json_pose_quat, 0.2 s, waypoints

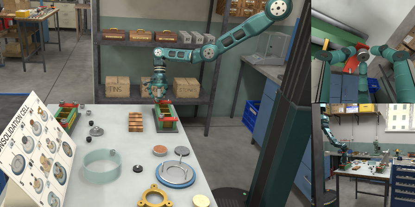R 562 -151 934, 3 -21 -98, 12 -97 21, 34, tips 0 -25 152, 22 13 152, -22 12 152. Base. Camera 569 1231 1538, 0 -91 -42, -100 -3 7
{"arm": {"position": [0.562, -0.151, 0.934], "rotation": [0.107, 0.992, 0.061, 0.007], "gripper": 0.034, "thumb": [0.000, -0.025, 0.152], "index": [0.022, 0.013, 0.152], "middle": [-0.022, 0.012, 0.152]}, "base": [0.000, 0.000, 0.000]}

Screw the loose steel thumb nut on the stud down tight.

{"arm": {"rotation": [0.099, 0.943, 0.316, 0.031], "gripper": 0.035, "thumb": [0.000, -0.026, 0.152], "index": [0.023, 0.013, 0.152], "middle": [-0.023, 0.013, 0.153]}}
